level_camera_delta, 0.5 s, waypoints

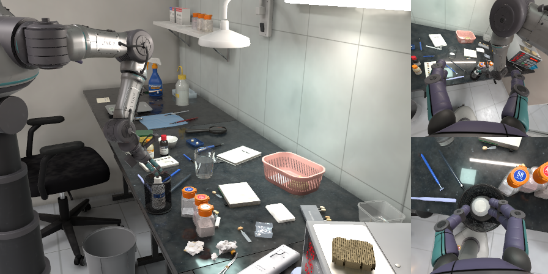R -137 485 1026, 47 82 33, 58 0 -81, 24, tips 0 -19 96, 8 18 97, -8 17 96. L -359 182 1125, 92 38 -7, 5 -30 -95, 83, tips 0 50 96, 8 -49 97, -8 -49 97. Camera 1354, 0 35 94, 100 -1 0

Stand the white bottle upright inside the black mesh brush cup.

R484430489511500485501t500500500m500501500 L500500500
